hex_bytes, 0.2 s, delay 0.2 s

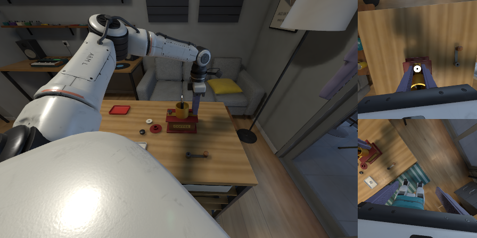R 247 73 92, 0 100 0, 68 0 -73, 128. L 83 385 499, 0 100 0, 3 0 -100, 30. Base. Head 47 42. Camera 508, 0 67 74, 100 0 0

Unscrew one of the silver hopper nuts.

8008008008008008000007F88047FD80E7EFDCBC34800800800800800
